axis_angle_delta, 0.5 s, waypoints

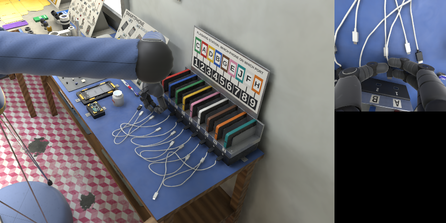R 735 -272 27, 4 0 -100, -17 98 0, 3, tips 0 -16 159, 15 4 159, -15 16 160. Base. Camera 107 -1206 1001, 45 60 -66, 81 -59 1

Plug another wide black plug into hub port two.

position: 1.1 -1.8 -0.4; rotation: -0.42 -0.21 -0.89 2.3; gripper: 0.0; thumb: 0.0 0.4 -0.3; index: 0.0 -0.2 -0.1; middle: 0.0 -0.5 -0.2
base: 0.0 0.0 0.0
